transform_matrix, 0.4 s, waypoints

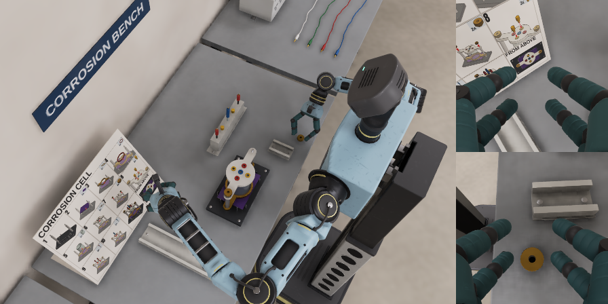R 265 -186 899, -4 71 -71, 100 5 -1, 37, tips 19 -27 131, 19 27 131, -19 27 131, -19 -27 131. L 511 366 1070, 58 -33 -74, -49 -87 0, 28, tips 18 22 131, 19 -22 131, -19 -22 131, -19 22 131. Base. Camera 49 750 2329, 25 -43 -87, -84 -54 3
right matrix: -0.034 0.999 -0.042 0.265 0.706 0.054 0.706 -0.186 0.707 -0.005 -0.707 0.899; gripper: 0.037; thumb: 0.019 -0.027 0.131; index: 0.019 0.027 0.131; middle: -0.019 0.027 0.131; ring: -0.019 -0.027 0.131
left matrix: 0.646 -0.494 0.582 0.511 -0.368 -0.869 -0.329 0.366 0.669 -0.002 -0.744 1.070; gripper: 0.028; thumb: 0.018 0.022 0.131; index: 0.019 -0.022 0.131; middle: -0.019 -0.022 0.131; ring: -0.019 0.022 0.131
base: 0.000 0.000 0.000

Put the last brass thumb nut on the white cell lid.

right matrix: -0.036 0.999 -0.041 0.265 0.707 0.054 0.705 -0.186 0.706 -0.004 -0.708 0.880; gripper: 0.014; thumb: 0.019 -0.016 0.131; index: 0.019 0.016 0.131; middle: -0.019 0.016 0.131; ring: -0.019 -0.015 0.131
left index: 0.019 -0.023 0.131
